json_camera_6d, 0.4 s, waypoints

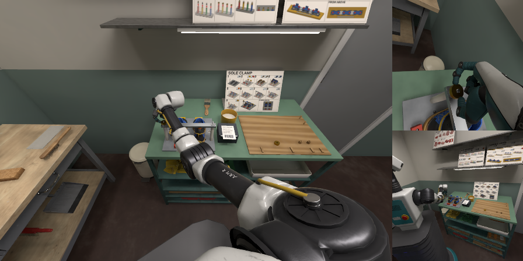R -182 -43 828, 1 69 72, -76 -47 46, 7, tips 4 32 107, 30 63 109, 6 45 70, -10 41 62, -22 41 56. Base. Head -30 45. Camera 710, 0 -71 -71
{"arm": {"position": [-0.182, -0.043, 0.828], "rotation": [-0.653, 0.547, -0.523, -0.757, -0.467, 0.457], "gripper": 0.007, "thumb": [0.004, 0.032, 0.107], "index": [0.030, 0.063, 0.109], "middle": [0.006, 0.045, 0.070], "ring": [-0.010, 0.041, 0.062], "little": [-0.022, 0.041, 0.056]}, "base": [0.000, 0.000, 0.000], "head": [-0.524, 0.785]}

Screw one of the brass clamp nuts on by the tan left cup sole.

{"arm": {"position": [-0.182, -0.043, 0.828], "rotation": [-0.653, 0.547, -0.524, -0.757, -0.467, 0.457], "gripper": 0.000, "thumb": [0.016, 0.035, 0.104], "index": [0.021, 0.058, 0.105], "middle": [0.006, 0.045, 0.069], "ring": [-0.010, 0.041, 0.062], "little": [-0.022, 0.041, 0.056]}, "base": [0.000, 0.000, 0.000], "head": [-0.522, 0.784]}
